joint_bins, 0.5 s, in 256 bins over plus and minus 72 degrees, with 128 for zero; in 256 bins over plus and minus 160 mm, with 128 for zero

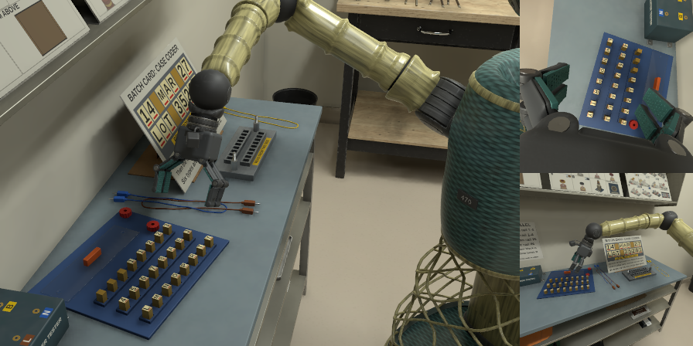R joints 131 47 54 102 108 51 14, 828 -206 180, 44 29 -85, 55 -83 0, 112. Torso joints 449. Base. Camera 1294 830 939, -45 -72 -52, -85 53 1

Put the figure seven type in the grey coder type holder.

125 126 128 124 128 126 126 162 128 128 128 128
